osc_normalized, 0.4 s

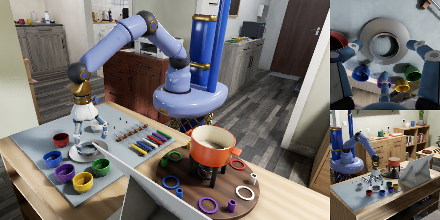R 635 -5 74, 0 0 -100, 1 100 0, 100, tips 0 -58 146, 50 29 147, -50 29 147. Base. Camera 997 620 531, -72 -54 -44, -62 79 6

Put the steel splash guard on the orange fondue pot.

[0.004, -0.007, -0.204, 0.012, 0.008, 0.000, -0.40, 0.000, 0.009, 0.001, -0.007, -0.004, 0.000, 0.008, -0.001, 0.001, 0.000, 0.000, 0.000]
